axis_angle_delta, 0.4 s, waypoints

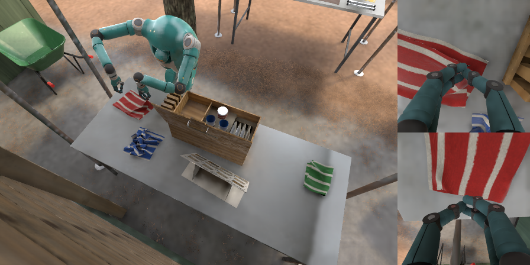R 490 -223 79, 1 0 -100, 100 6 1, 0, tips 0 -4 143, 12 6 146, -12 3 146. L 454 10 73, 0 -2 -100, -12 99 -2, 0, tips 0 5 145, 12 -2 146, -12 -7 146. Base. Camera 1166 930 1382, -42 -26 -87, -48 88 -3

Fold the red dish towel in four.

right position: 0.0 0.0 0.0; rotation: -0.46 0.87 0.17 0.2; gripper: 0.0; thumb: 0.0 -0.2 0.0; index: 0.0 0.0 0.0; middle: 0.0 0.2 0.1
left position: -0.8 1.7 -1.8; rotation: 0.00 -0.14 0.99 2.5; thumb: 0.0 -1.7 -0.9; index: 0.0 1.2 -0.6; middle: 0.0 1.3 -0.6
base: 0.0 0.0 0.0
